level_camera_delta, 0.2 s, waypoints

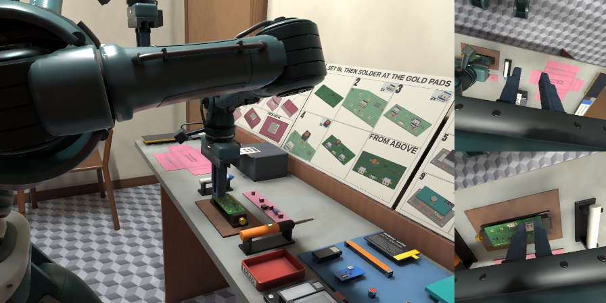R -12 336 730, 0 100 0, -42 0 91, 13. L -194 60 844, 0 100 0, -42 0 91, 29. Base. Camera 388, 1 32 95, 100 -2 0

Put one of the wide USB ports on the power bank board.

R501502499500500500497 L500500500500500500500 B500500500
